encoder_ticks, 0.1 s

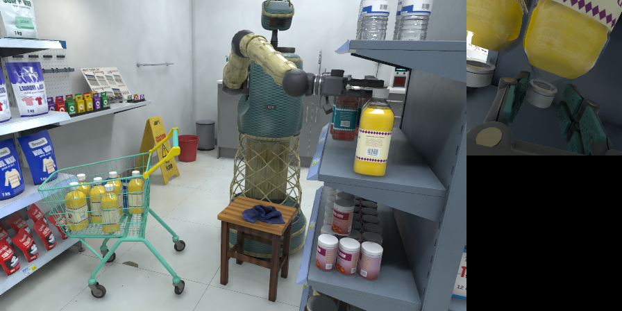R joints 117 -9 25 48 -97 53 63, 1017 289 1107, 22 97 -2, -97 22 -6, 55. Torso joints 489. Base. Camera 2031 -23 1195, -95 -9 -29, -10 99 2
3377,1951,2338,2598,950,2650,2767,55,489,0,0,2048

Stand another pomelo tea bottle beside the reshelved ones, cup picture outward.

3386,1959,2335,2615,951,2654,2770,55,489,0,0,2048
